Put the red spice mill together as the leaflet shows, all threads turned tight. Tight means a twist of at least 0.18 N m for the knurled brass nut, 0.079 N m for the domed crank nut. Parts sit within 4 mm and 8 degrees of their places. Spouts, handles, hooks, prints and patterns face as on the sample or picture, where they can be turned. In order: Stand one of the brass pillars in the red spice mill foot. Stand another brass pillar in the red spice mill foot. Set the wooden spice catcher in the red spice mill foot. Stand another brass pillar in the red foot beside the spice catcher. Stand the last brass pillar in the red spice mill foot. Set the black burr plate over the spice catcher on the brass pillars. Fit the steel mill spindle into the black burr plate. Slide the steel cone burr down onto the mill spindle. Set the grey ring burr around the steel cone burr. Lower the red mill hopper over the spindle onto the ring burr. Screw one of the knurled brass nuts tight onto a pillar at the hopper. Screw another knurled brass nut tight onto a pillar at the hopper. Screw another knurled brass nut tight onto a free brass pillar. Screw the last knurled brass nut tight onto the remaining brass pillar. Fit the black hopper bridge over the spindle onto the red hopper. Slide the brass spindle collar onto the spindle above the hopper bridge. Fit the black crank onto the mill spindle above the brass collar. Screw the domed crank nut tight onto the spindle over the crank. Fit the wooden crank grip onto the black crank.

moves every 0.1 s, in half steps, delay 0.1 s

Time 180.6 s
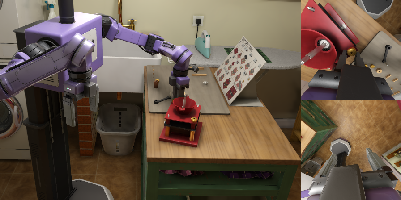C529 R455638471500600500447500415094e381621464 L540683586499600500460500592027e512642663

L438500480e497506501
L441500470
L476498479
L532500500
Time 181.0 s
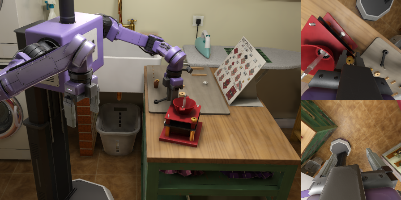C529 R455638470500600500447500415094e381621464 L533683583500600500460500592028e512643663

L566502520
L562502530e497502512
L526502522e493508517
L468502500
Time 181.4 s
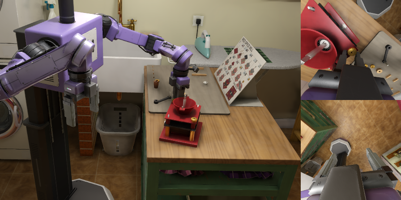C529 R455638470500600500447500415094e381621464 L540683586499600500460500592027e512643663

L438500480
L441500473
L476498479
L531498501e501502491
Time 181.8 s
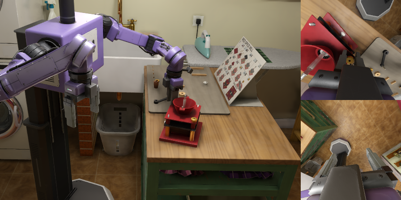C529 R455638470500600500447500415094e380621464 L533684583500600500460500592028e512643663

L566502520e498504499
L556502528
L518504519
L484502502
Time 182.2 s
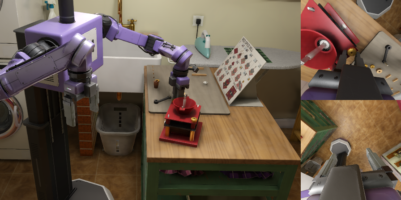C529 R455638470500600500447500415094e381621464 L540684586499600500460500592027e512643663

L473498489
L477498487
hold
hold
